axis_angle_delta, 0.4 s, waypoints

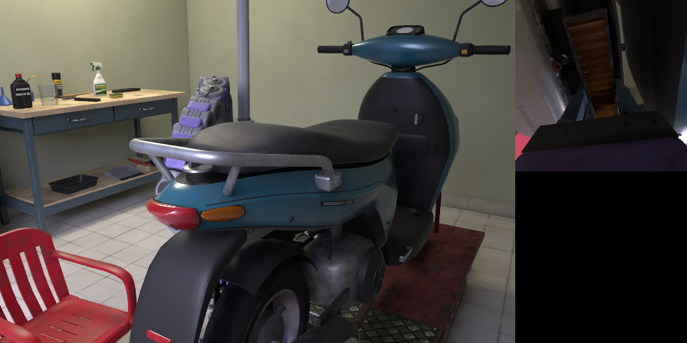R 753 -31 770, 73 69 0, 0 -1 100, 49. Base. Camera 1909 -271 1306, -94 23 -27, 24 97 0

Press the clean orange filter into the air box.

position: 0.9 0.8 0.1; rotation: -0.49 0.73 -0.48 0.2; gripper: 4.0
base: 0.0 0.0 0.0
